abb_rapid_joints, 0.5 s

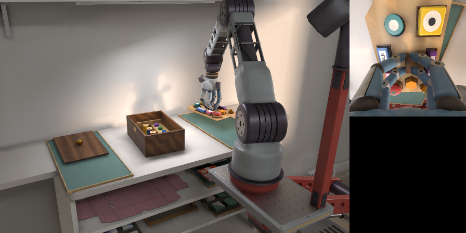R joints 110 39 91 0 50 59, 89 -577 84, -1 -1 -100, -98 -19 1, 5, tips 18 -10 146, 18 11 146, -18 11 146, -18 -10 146. Torso joints 359. Base. Camera 953 686 601, -43 -83 -35, -89 46 0
MoveAbsJ [110.0,38.8,90.8,-0.3,49.9,59.3], vmax, fine, tool0;
g_MoveTo 5.1;
Set_thumb [18.3,-10.0,145.5];
Set_index [18.4,11.1,146.0];
Set_middle [-18.4,11.0,145.8];
Set_ring [-18.4,-10.1,145.9];
Set_torso [359.0];
Set_base [0.0,0.0,0.0];

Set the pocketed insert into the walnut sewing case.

MoveAbsJ [107.1,33.3,95.1,-0.1,51.3,30.1], vmax, fine, tool0;
g_MoveTo 0.0;
Set_thumb [18.5,18.0,127.8];
Set_index [18.4,-28.6,118.3];
Set_middle [-18.4,-27.9,118.9];
Set_ring [-18.4,29.9,117.9];
